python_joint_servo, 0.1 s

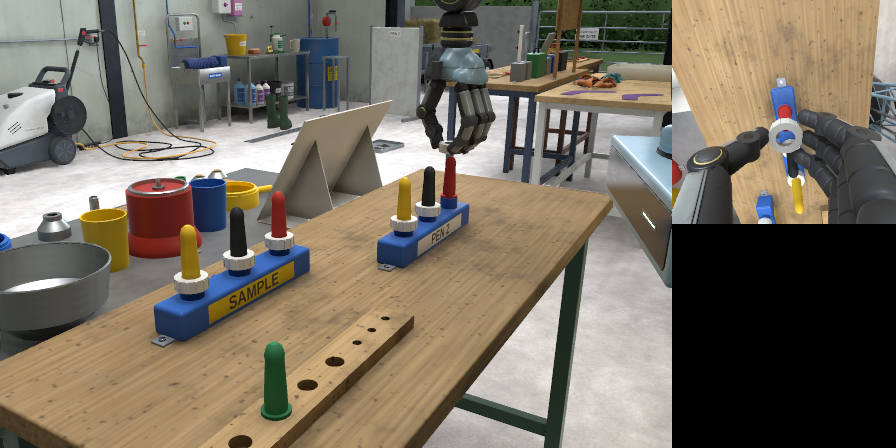R joints 90 33 48 118 -36 44 -168, 407 -439 182, 0 0 -100, -85 52 0, 41, tips 0 -31 176, 30 26 177, 0 33 179, -30 26 177. Torso joints 564. Base. Camera 349 837 425, 21 -93 -31, -98 -22 0
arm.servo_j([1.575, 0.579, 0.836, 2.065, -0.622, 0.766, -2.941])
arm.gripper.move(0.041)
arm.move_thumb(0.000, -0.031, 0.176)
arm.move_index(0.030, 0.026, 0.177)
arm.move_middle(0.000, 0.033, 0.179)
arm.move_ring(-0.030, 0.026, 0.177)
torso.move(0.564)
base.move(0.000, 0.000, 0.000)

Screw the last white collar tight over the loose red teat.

arm.servo_j([1.549, 0.615, 0.801, 2.072, -0.665, 0.730, -2.910])
arm.gripper.move(0.025)
arm.move_thumb(0.000, -0.026, 0.175)
arm.move_middle(0.000, 0.023, 0.177)
